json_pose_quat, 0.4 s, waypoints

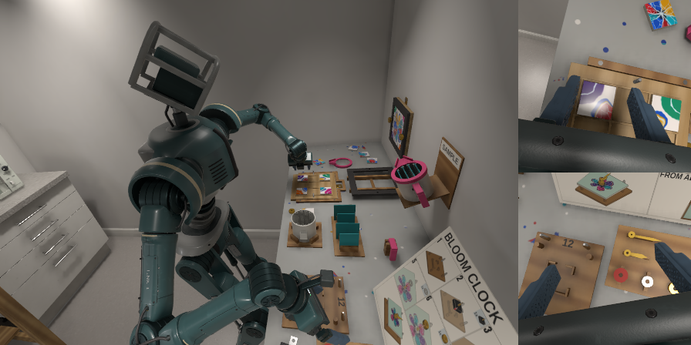R 431 -343 161, 53 24 -81, 42 -91 0, 110. L 338 420 79, 0 57 -82, 100 0 1, 56. Base. Camera 427 -671 751, -23 82 -52, 97 17 -16
{"right": {"position": [0.431, -0.343, 0.161], "rotation": [0.066, -0.931, -0.203, -0.297], "gripper": 0.110}, "left": {"position": [0.338, 0.420, 0.079], "rotation": [0.211, -0.672, -0.676, -0.215], "gripper": 0.056}, "base": [0.000, 0.000, 0.000]}

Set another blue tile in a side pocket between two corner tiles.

{"right": {"position": [0.431, -0.342, 0.162], "rotation": [0.064, -0.930, -0.205, -0.298]}, "left": {"position": [0.339, 0.421, 0.078], "rotation": [0.214, -0.673, -0.675, -0.212]}, "base": [0.017, 0.040, -0.002]}
